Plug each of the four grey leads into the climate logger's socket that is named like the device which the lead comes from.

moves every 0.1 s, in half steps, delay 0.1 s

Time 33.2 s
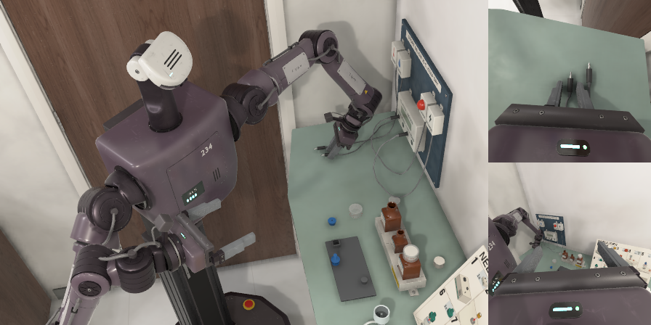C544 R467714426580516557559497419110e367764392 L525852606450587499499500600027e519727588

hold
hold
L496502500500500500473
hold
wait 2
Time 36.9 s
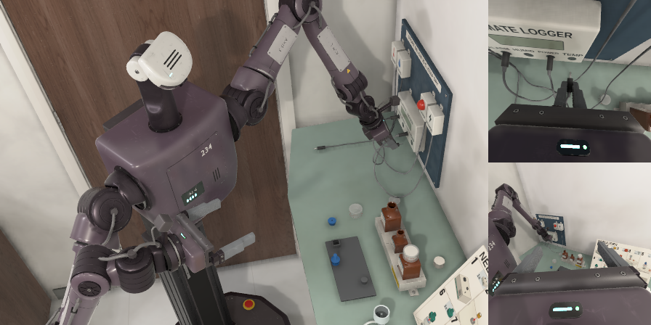C544 R466714426580516557559497419110e367764392 L575820576549587506511500401010e509690584

hold
hold
L508498499
L516500500
L522500502
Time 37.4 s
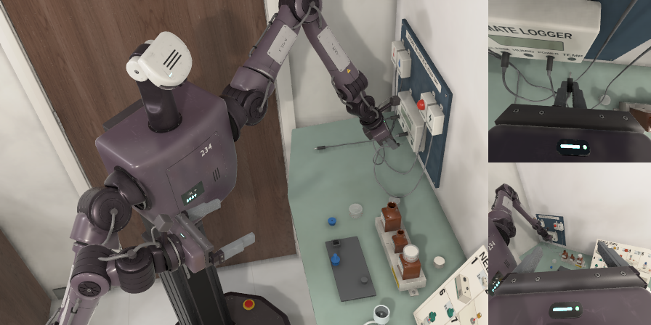C544 R466714426580516557559497419110e367764392 L576820576549587506512500401010e510691584

L524498502
L520498504
L514498503
L514498503
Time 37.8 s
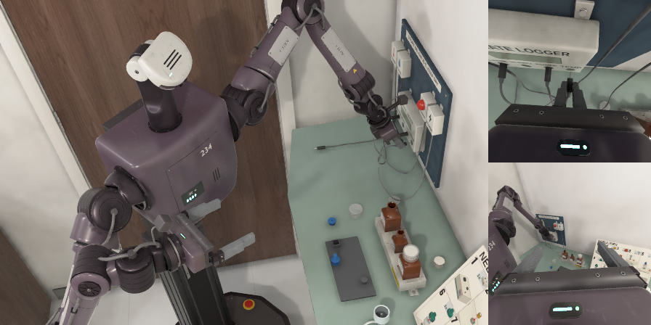C544 R466714426580516557559497419110e367764392 L581820577549587506512500401010e511693585

L516496500
L522496502500500498500
L528496503
L530496503
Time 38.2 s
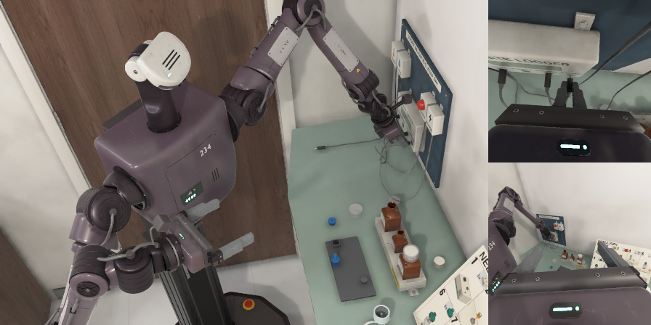C544 R466714426580516558559497419110e367765392 L584820577548587506512500401010e512695585

L535496505
hold
hold
L514496501
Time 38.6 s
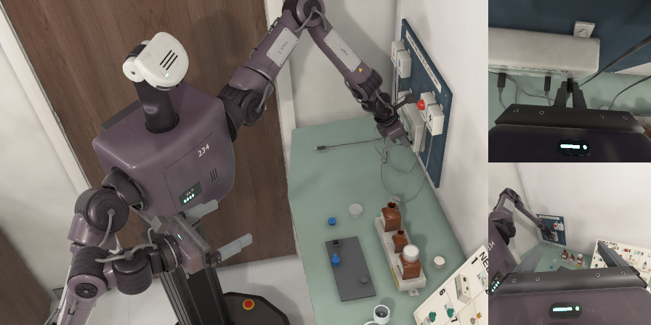C544 R465714426580516558559497419110e367764391 L585820578547588506512500401010e513696585

L502496500
L496496498
L492496499
hold
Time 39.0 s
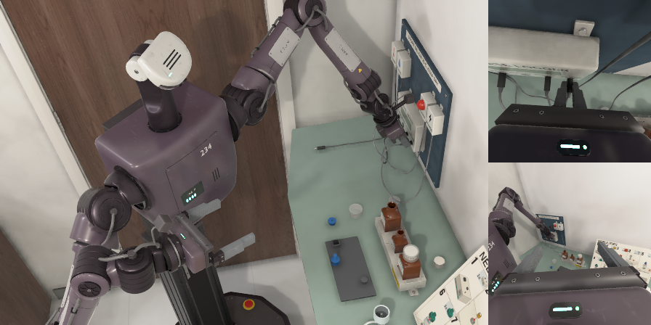C544 R467714426580516557559497419110e367764392 L585820578549587506512500401010e512695585

hold
hold
hold
hold
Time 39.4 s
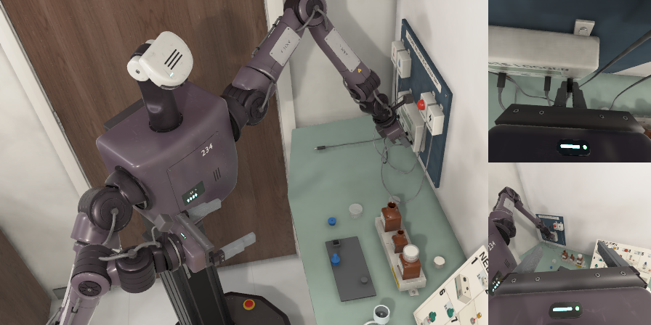C544 R467714426580516557559497419110e367765392 L585820578550587506512500401010e512695585

L492496499500500500523
hold
hold
hold
hold
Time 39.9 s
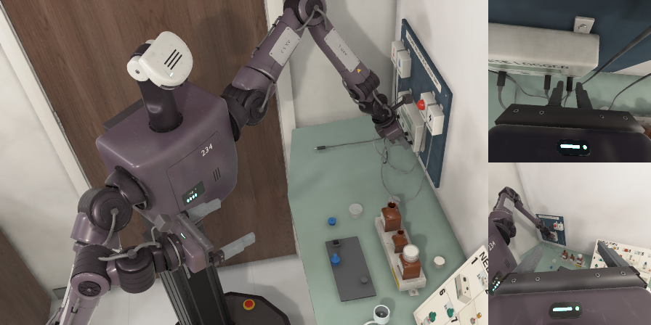C544 R466714426580516557559497419110e367765392 L584820577550587506512500401031e512694585

L498500500
L494494501
L484482502498496500500
L469472507496482500500
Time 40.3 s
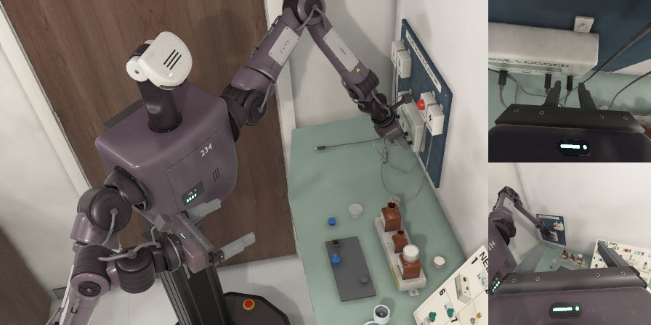C544 R467714426580516557559497419110e367765392 L583819577549587506512500401033e511694585

L453468517492460503500
L443474530488438503500
L438484540484420504500
L434494545484410504500
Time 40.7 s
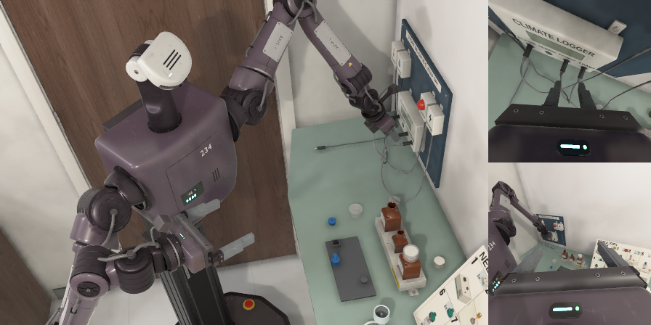C544 R466714426580516557559497419110e367765392 L573813582544588517547493412033e506688585

L434502549486406501500
L434510549488406499500
L432516547490406501500
L430520547492404501500
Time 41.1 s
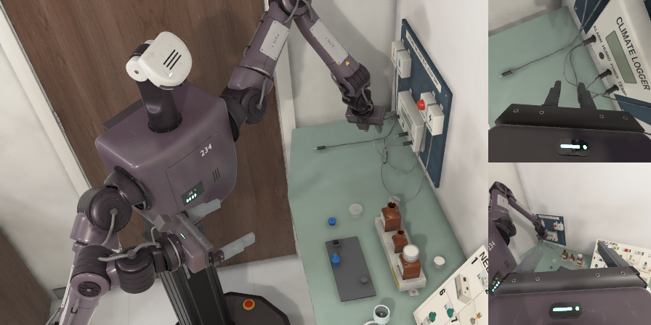C544 R466714426580516557559497419110e367764392 L559815592525591532593487465033e503688587

L428526545492404503500
L428530545494406505500
L430534543496406504500
L431540539496404504500
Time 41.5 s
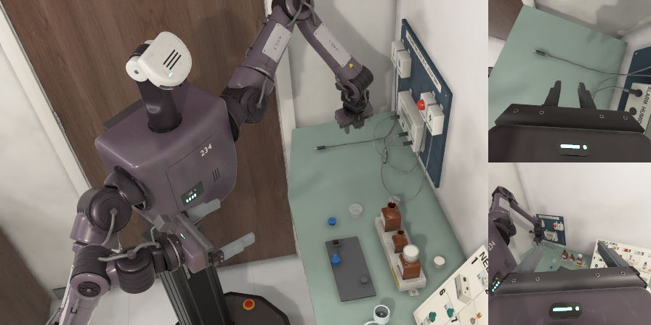C544 R466714426580516557559497419110e367764392 L543821602497593536593489536033e505694590

L433542537494404505500
L435544537495406507500
L439544534495408507500
L445544530495416509500
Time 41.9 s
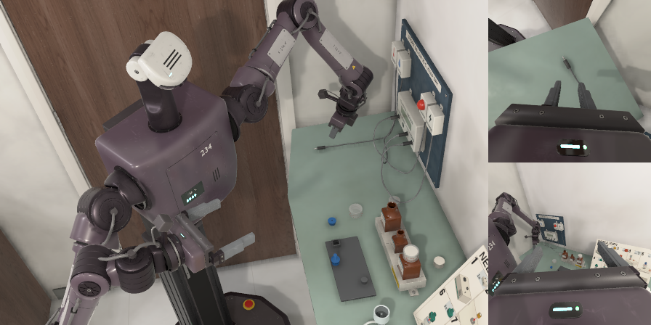C544 R466714426580516557559497419110e367764392 L529831610471593521545494589033e507702592

L452542525495428509500
L463536516495446507500
L477526508496468504500
L488516503498484502500
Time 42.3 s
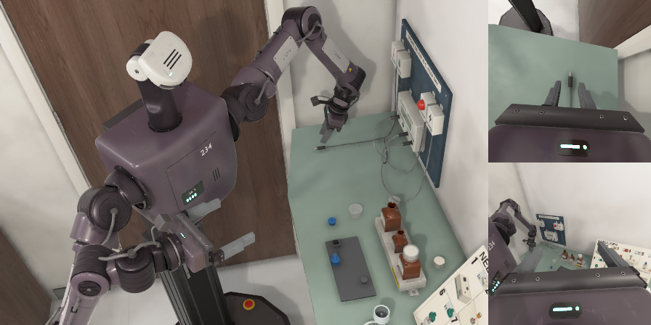C544 R466714427580516557559497419110e367764392 L520840615460592500497499600033e510711594

L494508501498494500500
hold
hold
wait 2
L498510502500500504500
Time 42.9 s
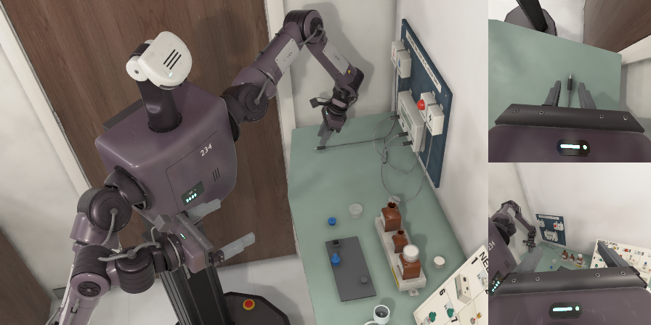C544 R466714426580516557559497419110e367764392 L519842615460591497493500600033e511713594

L498522502501498506500
L498534500499500506500
L496540500498500504500
L496536500
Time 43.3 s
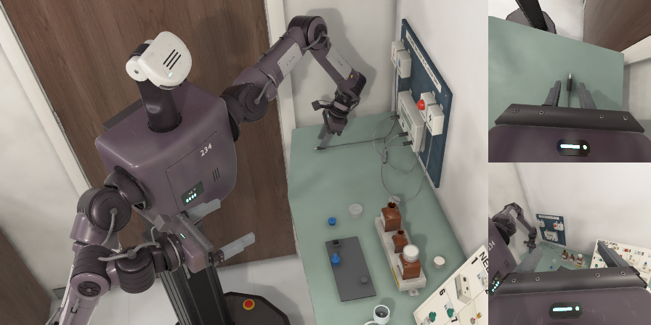C544 R466714426580516557559497419110e367764392 L519846616456590496492500600033e514719592

L496524500
L498512500
hold
L498502500500500500467
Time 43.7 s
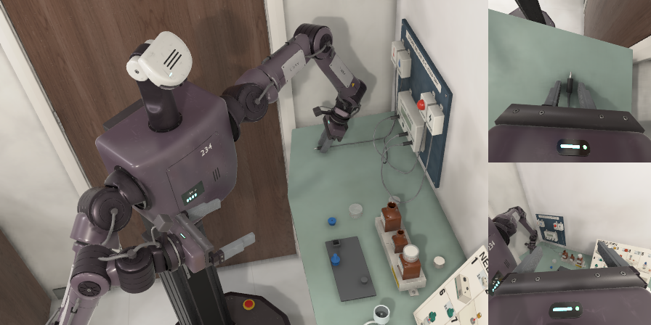C544 R466714426580516557559497419110e367764392 L519852616455589496492500600033e516724591

hold
hold
hold
hold
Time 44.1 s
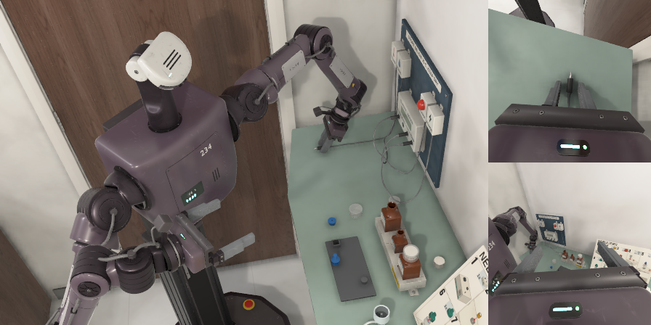C544 R466714426580516557559497419110e367764392 L519852616455589496492500600033e516724591

hold
hold
hold
hold
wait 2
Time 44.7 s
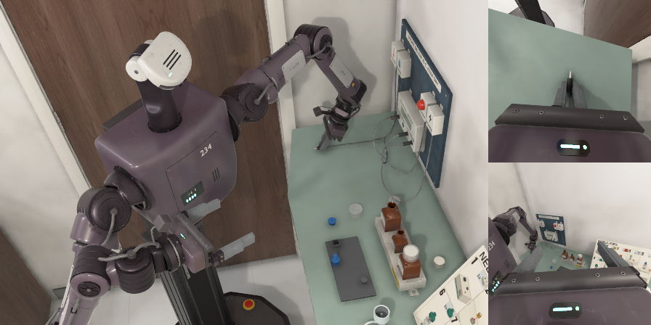C544 R466714426580516557559497419110e367764392 L519852616455589496492500600011e516724591

hold
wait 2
L500486498500506498500
L504466496500516496500
L516440494499538494500
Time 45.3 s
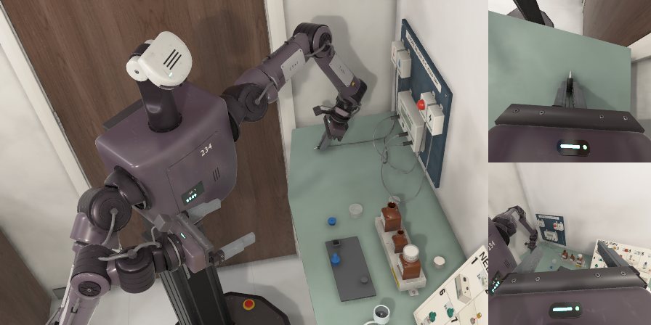C544 R467714427580516557559497419110e367764392 L520850616456590498495500600011e516723591

L527426491497564492500
L537420490499584492500
L545422488499598494500
L551426485502604496500
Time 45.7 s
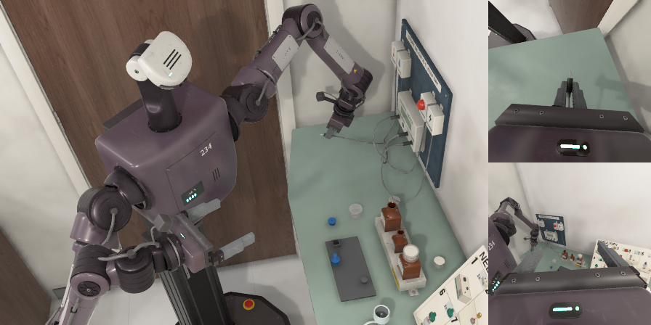C544 R466714426580516557559497419110e367765392 L527834614466592518547500588011e510709593

L553434485502604498500e477446492
L555440485502602500500
L557446482502604502500
L556454480502604502500
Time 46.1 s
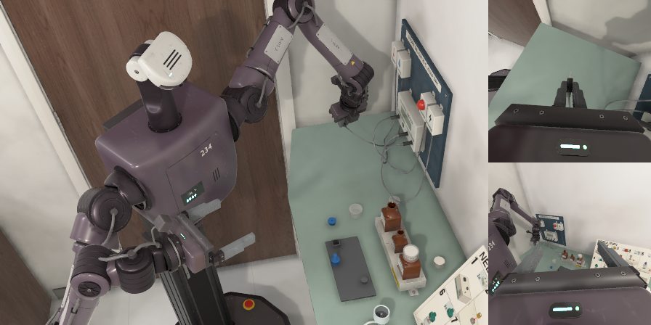C544 R466714426580516557559497419110e367764392 L540820610490592538596499528011e505696591

L556462476502604500500
L556474474500604498500
L556484472498604498500
L558496472500604498500
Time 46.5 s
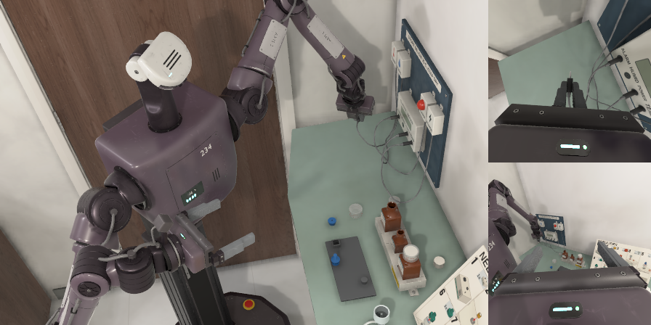C544 R466714426580516557559497419110e367764392 L553813605520592534587499451011e500686587

L558508474502602496500
L556518476503592494500
L552524479503578494500
L541526488504554496500
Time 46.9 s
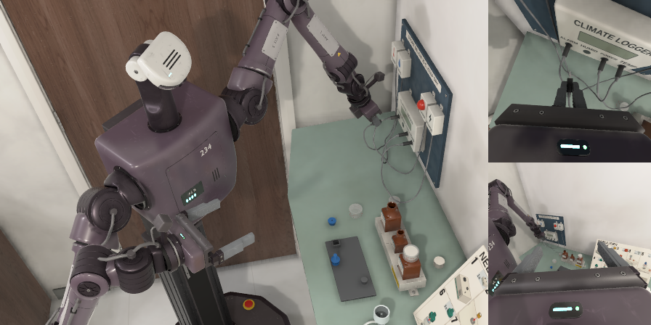C544 R466714426580516557559497419110e367764392 L566815599541590513532499405011e501685586

L526522495502530496500
L512512497500514498500
L504502498
hold
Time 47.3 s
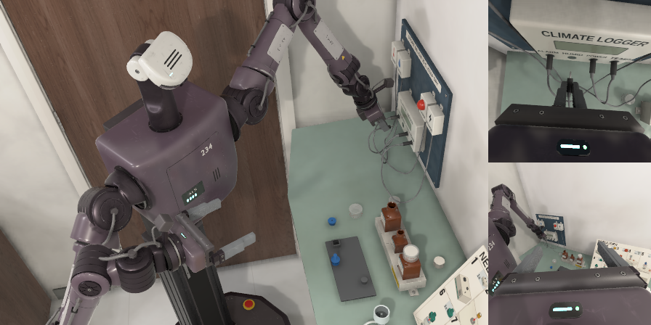C544 R467714427580516557559497419110e367764392 L572820598544589505512500401011e505690587

hold
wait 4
L496498500
hold
L498498500
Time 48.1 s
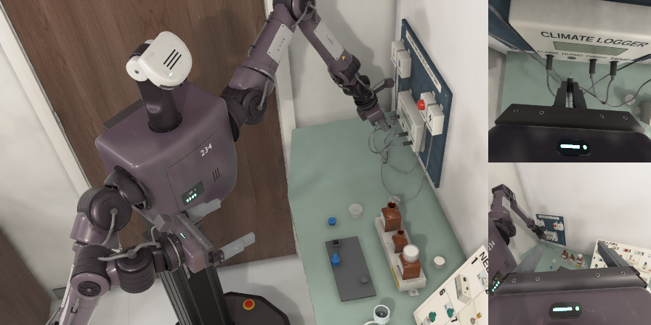C544 R466714426580516557559497419110e367764392 L572820598544589505512500401011e506690587

L506500501500502498500
L516500502
L524498504
L526498503
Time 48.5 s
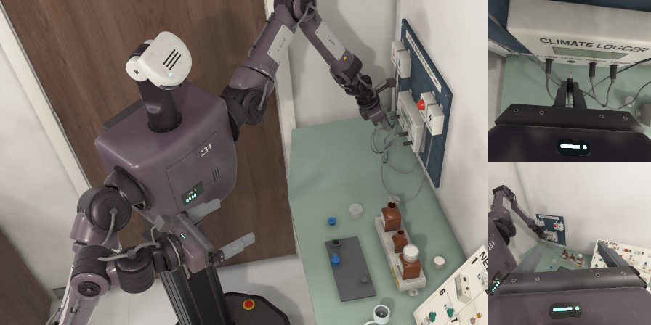C544 R466714426580516557559497419110e367764392 L575820598545589505511500401011e506692587

L518498502
L512498501
L512496503
L516498502
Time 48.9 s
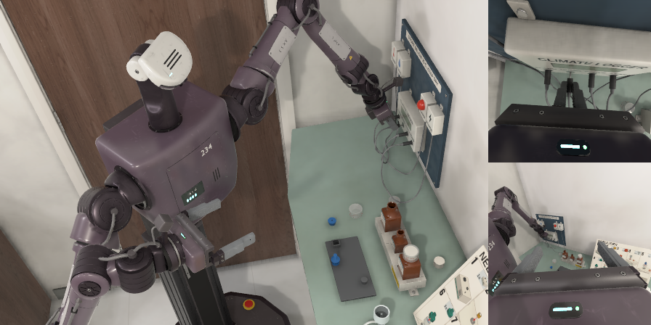C544 R466714426580516557559497419110e367764392 L580820599545589505511500401011e508694588

L522498502
L524498504
L526498503
L526498503
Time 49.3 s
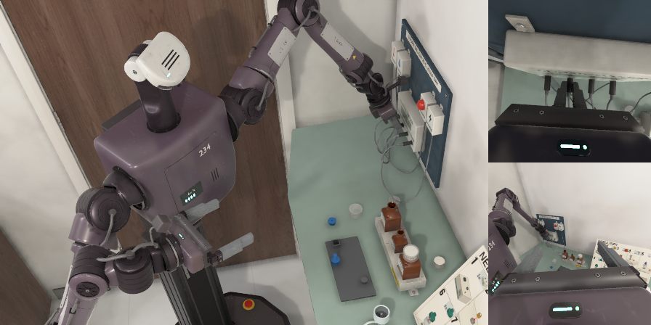C544 R466714426580516558559497419110e367764392 L582820599544590505511500401011e509695588

hold
L522498504
L512498503501500494500
L502498502
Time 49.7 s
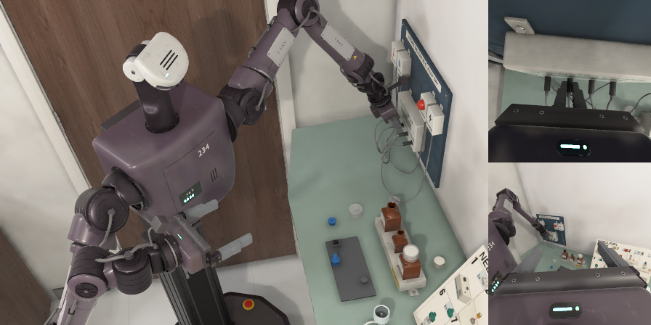C544 R465714426580516558559497419110e367764392 L582820599543590505511500401011e510696588

L496498500
L492496499
hold
hold
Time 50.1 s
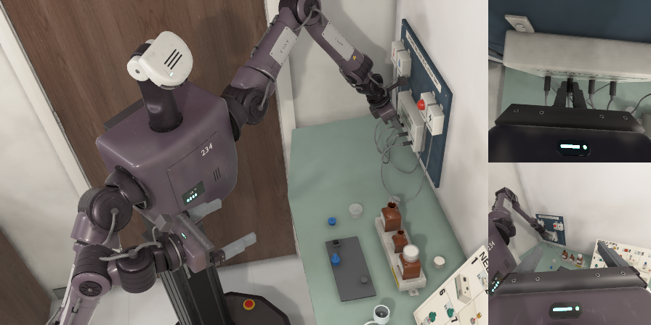C544 R467714427580516557559497419110e367764392 L582820599545589505511500401011e509695587

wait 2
L492496499
hold
L492496499500500500522
hold
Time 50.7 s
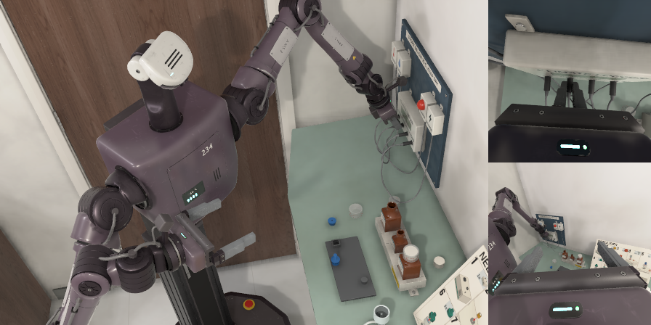C544 R467714426580516557559497419110e367765392 L582820599545589505511500401011e509695588

hold
hold
hold
hold
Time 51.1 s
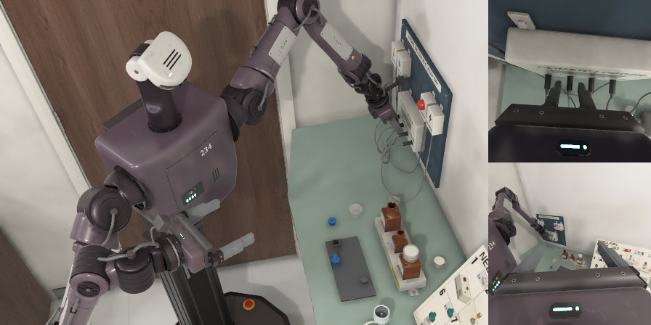C544 R466714426580516558559497419110e367765392 L581820599545589505511500401033e508694588

L498498500
L490488499
L478476498
L464462498
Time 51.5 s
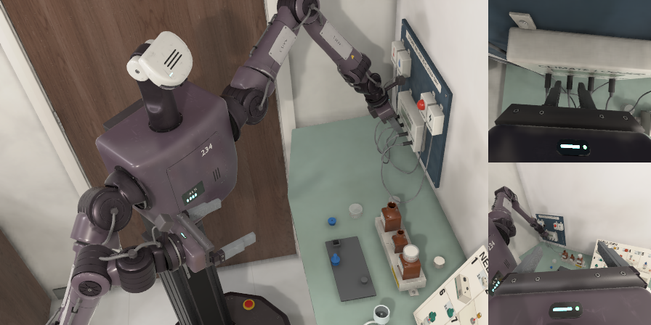C544 R467714427580516557559497419110e367764392 L580819599545589505511500401033e508693587

L449452495
L435450492498500502500
L427456493
L427470493500500504500e457458488
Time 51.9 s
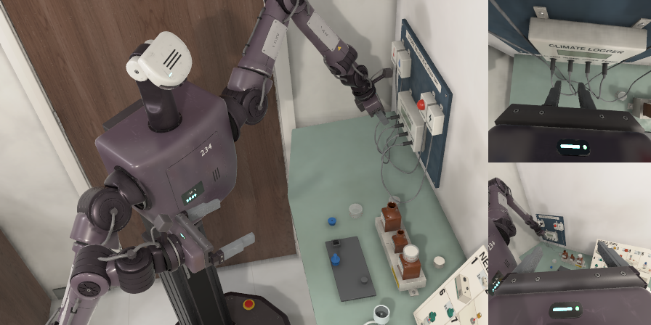C544 R466714426580516557559497419110e367765392 L569809598545589505511500401033e501683585

L431482493500500504500
L445490495
L462494498498500502500
L480498498
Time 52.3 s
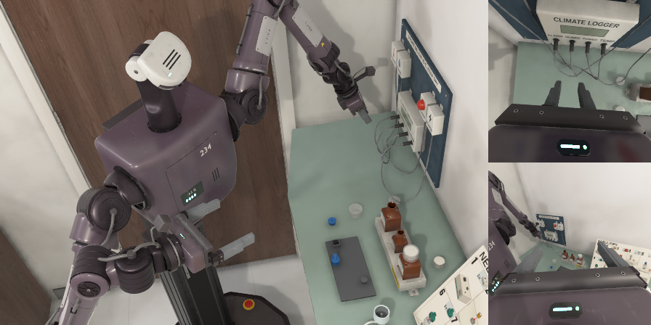C544 R466714426580516557559497419110e367764392 L555805596543590505511500401033e492675582

hold
hold
L498498502
hold
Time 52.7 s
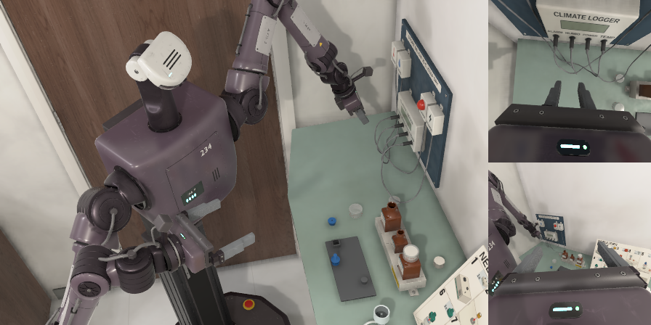C544 R466714426580516557559497419110e367764392 L554805596542591505511500401033e491675582

hold
hold
hold
hold
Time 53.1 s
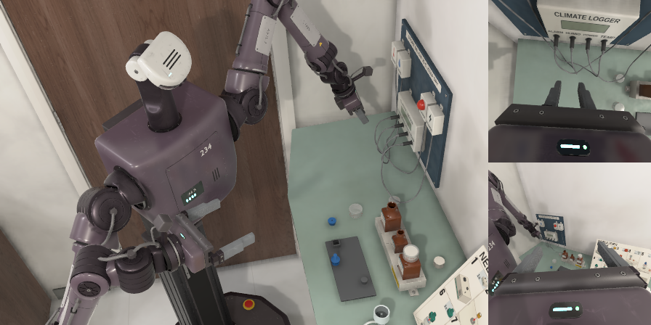C544 R466714426580516557559497419110e367764392 L554805596542591505511500401033e491675582

hold
hold
hold
hold
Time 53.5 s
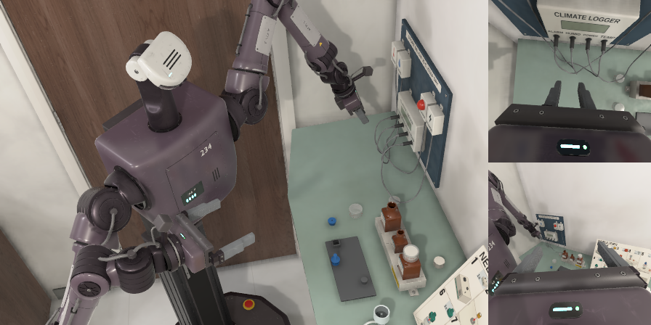C544 R466714426580516557559497419110e367764392 L554805596542591505511500401033e491675582

done
